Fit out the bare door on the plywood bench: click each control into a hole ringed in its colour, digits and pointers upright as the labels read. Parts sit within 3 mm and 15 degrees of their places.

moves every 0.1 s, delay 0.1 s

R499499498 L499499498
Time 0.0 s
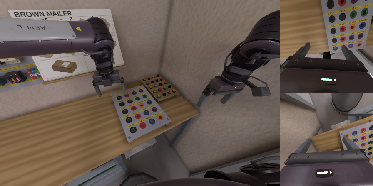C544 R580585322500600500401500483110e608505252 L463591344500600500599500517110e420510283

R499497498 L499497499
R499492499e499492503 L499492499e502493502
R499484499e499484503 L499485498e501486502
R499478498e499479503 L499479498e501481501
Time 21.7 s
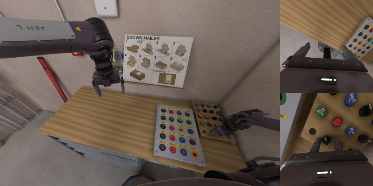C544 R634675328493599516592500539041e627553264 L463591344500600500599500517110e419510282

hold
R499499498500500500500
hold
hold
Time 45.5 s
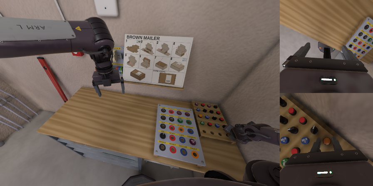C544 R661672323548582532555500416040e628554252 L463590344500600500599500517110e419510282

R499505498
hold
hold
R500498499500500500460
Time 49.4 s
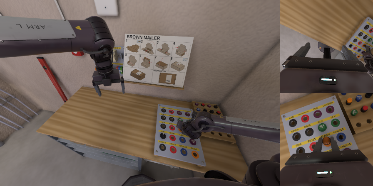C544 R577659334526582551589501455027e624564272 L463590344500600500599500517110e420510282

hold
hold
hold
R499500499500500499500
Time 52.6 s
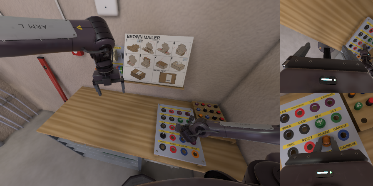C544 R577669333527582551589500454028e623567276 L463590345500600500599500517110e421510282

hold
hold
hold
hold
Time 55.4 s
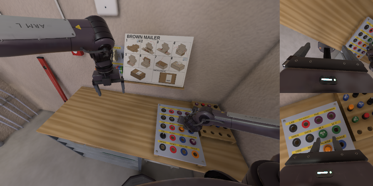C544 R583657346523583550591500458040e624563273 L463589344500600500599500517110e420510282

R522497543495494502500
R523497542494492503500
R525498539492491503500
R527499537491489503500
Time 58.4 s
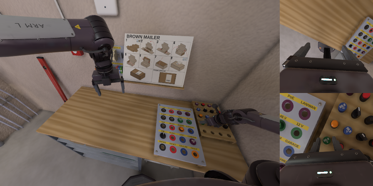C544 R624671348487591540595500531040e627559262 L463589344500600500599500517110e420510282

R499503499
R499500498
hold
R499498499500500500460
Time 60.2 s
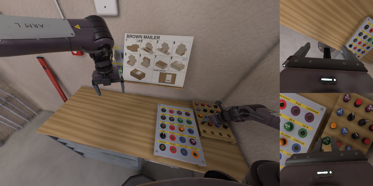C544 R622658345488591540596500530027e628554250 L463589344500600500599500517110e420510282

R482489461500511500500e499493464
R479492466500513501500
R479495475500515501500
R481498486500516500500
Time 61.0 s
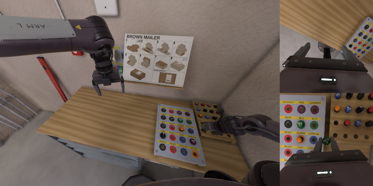C544 R608654329504591542599500490027e628551239 L463589345500600500599500517110e420510283

R485500516500516500500
R485501520500516499500
R486502524500516499500
R487504524500515500500
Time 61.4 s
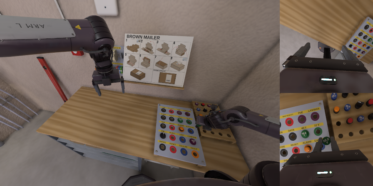C544 R601655338516591539593500463027e628557257 L463589344500600500599500517110e420510282

R489506522500513500500
R491506517500509500500
R494506512500506500500
R497505505
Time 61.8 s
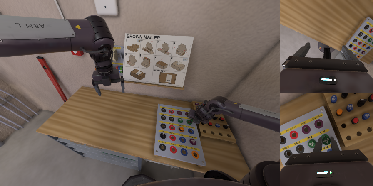C544 R597658347522591536585500448027e625561270 L463589344500600500599500517110e420510282

R499503500
R499501498
R499500499
hold
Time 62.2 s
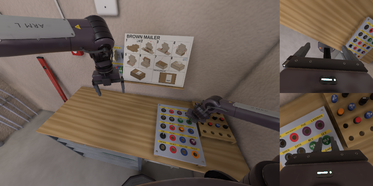C544 R597659348523591535584500447027e625561272 L463589344500600500599500517110e420510282

hold
hold
hold
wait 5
R499503498
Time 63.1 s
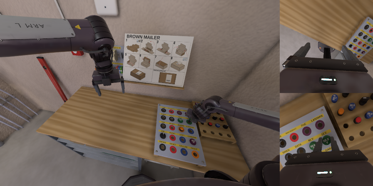C544 R597659348523591535585500447027e625561272 L463589344500600500599500517110e420510282

R499507498
R500509499
R500509499
R499511498
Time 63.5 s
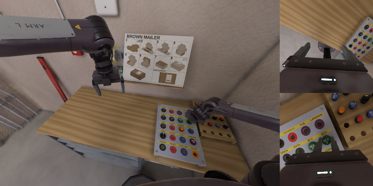C544 R597663348523591535584500446027e624562273 L463589344500600500599500517110e420510282

R499513498
R499514499
R499514499
R499512499e496501510
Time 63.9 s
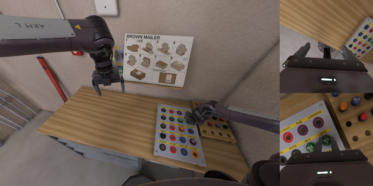C544 R597668348523591535585500447027e623564275 L463589344500600500599500517110e420510282

R499513499e497502509
R499514499
hold
hold
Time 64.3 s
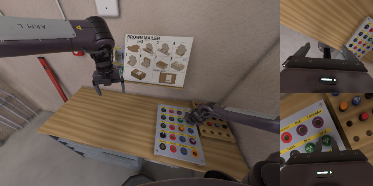C544 R598670350524590537584499446027e624564279 L463589345500600500599500517110e421510285

hold
R499507498499500502500
R499501498
R499498499
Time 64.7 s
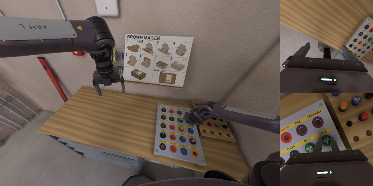C544 R598669350524590537584499446027e623564278 L463590345500600500599500517110e421510284

R499496499
hold
hold
hold
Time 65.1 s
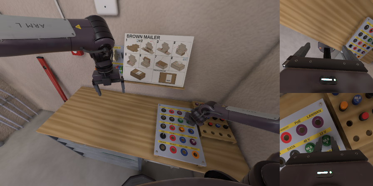C544 R597669348523591535584499446027e623563275 L463589344500600500599500517110e420510282

hold
R499499498500500500500
hold
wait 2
R499499499
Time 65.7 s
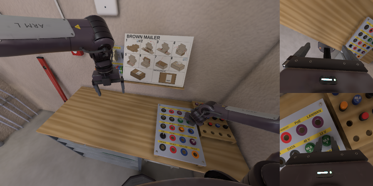C544 R597669348523591535584499446027e623563276 L463589344500600500599500517110e420510282

hold
hold
hold
R499499499500500500513
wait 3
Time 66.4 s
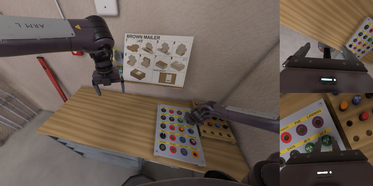C544 R597669348523591535584499446040e623563276 L463589344500600500599500517110e420510282

hold
R500494498
R499487498501500500500
R499483499
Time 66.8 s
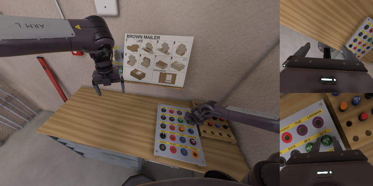C544 R597667348523591535584499446040e623563274 L463589344500600500599500517110e420510282

R499483498
R503484495500497501500
R509485488500493501500
R516489485499489500500
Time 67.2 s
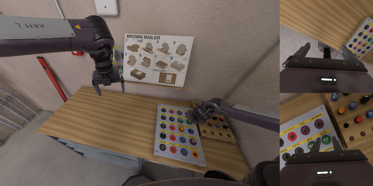C544 R598661347521591536586500449040e625561271 L463589344500600500599500517110e420510282

R519493487499485500500
R520496491499482501500
R519497494499482501500
R519498497499482500500
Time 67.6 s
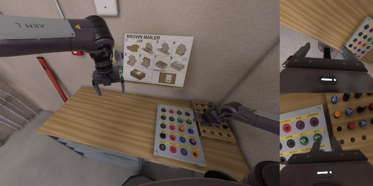C544 R607658342512592539596500471040e628557258 L463589344500600500599500517110e420510282

R519499500499482500500
R519500501498482500500
R520501501498482500500
R521502502499482500500
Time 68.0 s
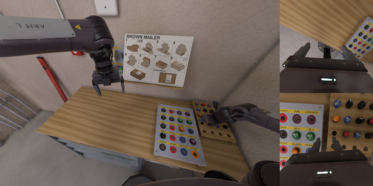C544 R617659343499593538600500501040e629555252 L463589344500600500599500517110e420510282

R521502503499482500500
R522502503499482500500
R523504503498482499500
R523506502498483499500
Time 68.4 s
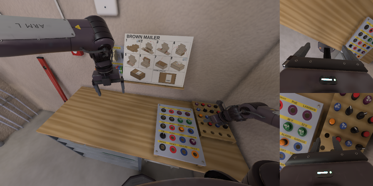C544 R627660345490593534596500529040e628556256 L463589344500600500599500517110e420510282

R522506501499486499500
R519507500500489499500
R514508499500492500500
R509507498500496500500
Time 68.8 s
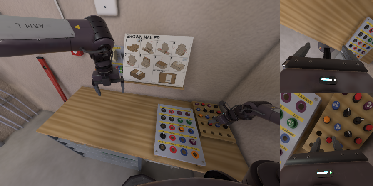C544 R635664345485594531589500545040e627558260 L463589344500600500599500517110e420510282

R503505498
R500502499500500499500
hold
hold
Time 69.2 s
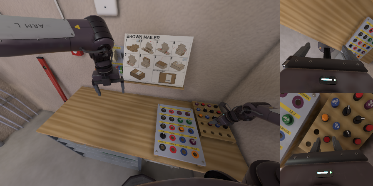C544 R637666345484594530588500547040e627559262 L463589344500600500599500517110e419510282

R499499499500500500500
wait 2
R500503498
R500509498
R499513498
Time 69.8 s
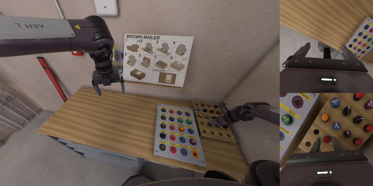C544 R637667345484594530588500547040e627559264 L463589344500600500599500517110e420510282

R499514499
R499512498
R500507498
hold
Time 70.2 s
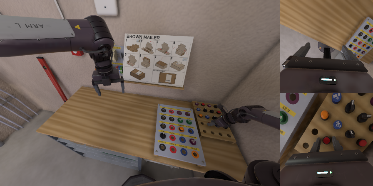C544 R637673345484594530588500547040e626561266 L463589344500600500599500517110e420510282

R499500499
R499499499500500500460
hold
hold
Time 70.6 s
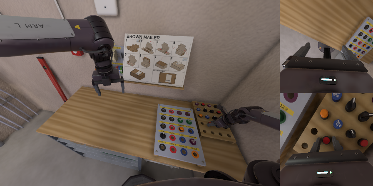C544 R637674345484594530588500547040e626561266 L463589344500600500599500517110e420510282

hold
hold
hold
hold
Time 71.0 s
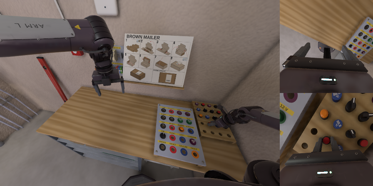C544 R637674345484594530588500547028e626561266 L463589344500600500599500517110e420510282

hold
R499490499
R499480499
R499471498
R497467497
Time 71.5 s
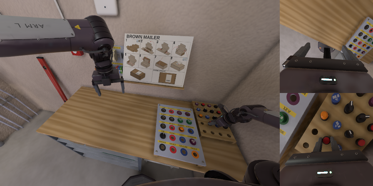C544 R637670345484594530588500547028e626560264 L463589344500600500599500517110e419510282

R487470494500498500500
R475478491500496500500
R463484488500493500500e503498486
R455488485500491500500e502499485
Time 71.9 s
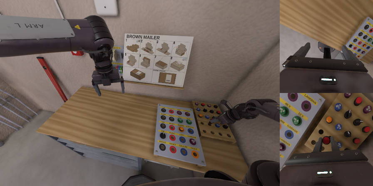C544 R631658343483594530587500549028e628556257 L463589344500600500599500517110e419510282

R451491483500489500500e502498488
R451493482500487501500
R451495483500486501500
R451497482500486500500
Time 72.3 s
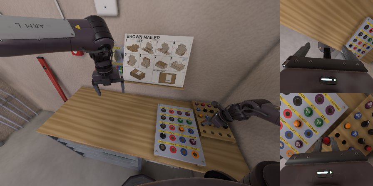C544 R611654337479594527578500563028e629555250 L463589344500600500599500517110e420510282

R451498482500485500500
R450498483500485500500
R450499483500486500500
R451501483500486500500
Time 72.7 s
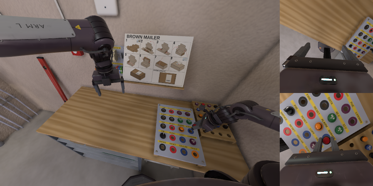C544 R587653329473594521559499580028e629554251 L463589344500600500599500517110e420510282

R451503482500487501500
R452504482500488501500
R458506485500491500500
R465507488500493500500
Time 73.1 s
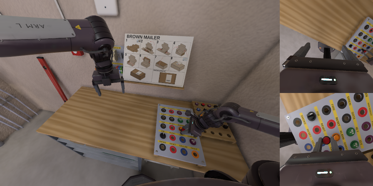C544 R566655321469594515543500590028e628557259 L463589344500600500599500517110e420510282

R474507491500496500500
R483507493500498500500
R492506495
R497504497
